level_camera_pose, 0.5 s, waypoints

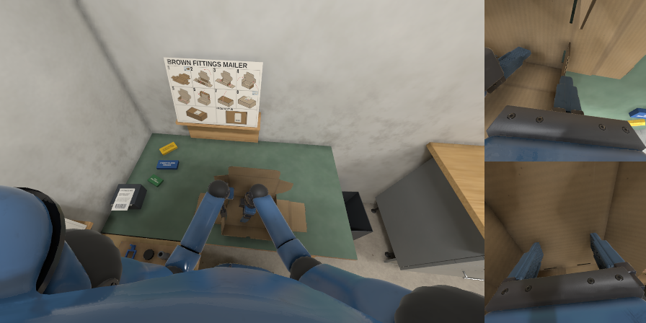R 9 893 323, -25 97 2, -8 0 -100, 86. L -80 830 383, 4 94 35, -100 1 9, 0. Base. Head 8 55. Camera 915, 0 82 57, 100 0 0
R502723331475597502492500400086 L480707346504594535400501509000 B500500500 E500500

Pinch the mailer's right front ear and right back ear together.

R511704328475594523443505418075 L480708346503594534400500509000 E495499
